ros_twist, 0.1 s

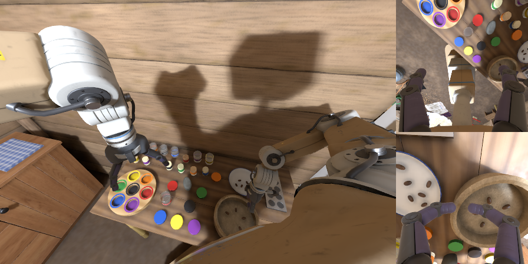R 168 -380 76, 0 0 -100, -70 71 0, 19, tips 0 -18 130, 0 17 130. L 347 -16 391, 0 0 -100, 0 -100 0, 126, tips 0 75 146, 0 -74 147. Base. Head -32 42. Camera 86 -47 743, 63 -39 -67, -53 -85 0

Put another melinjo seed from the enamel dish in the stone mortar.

right_twist: {linear: {x: 0.108, y: -0.162, z: -0.066}, angular: {x: -0.03, y: 0.02, z: -0.92}}
right_gripper: {position: 0.019}
right_thumb: {thumb_x: 0.000, thumb_y: 0.000, thumb_z: 0.000}
right_index: {index_x: 0.000, index_y: 0.000, index_z: 0.000}
left_twist: {linear: {x: 0.000, y: 0.000, z: 0.000}, angular: {x: 0.00, y: 0.00, z: 0.00}}
left_gripper: {position: 0.126}
left_thumb: {thumb_x: 0.000, thumb_y: 0.000, thumb_z: 0.000}
left_index: {index_x: 0.000, index_y: 0.000, index_z: 0.000}
cmd_vel: {linear: {x: 0.000, y: 0.000}, angular: {z: 0.00}}
head: {pan: 0.00, tilt: 0.00}
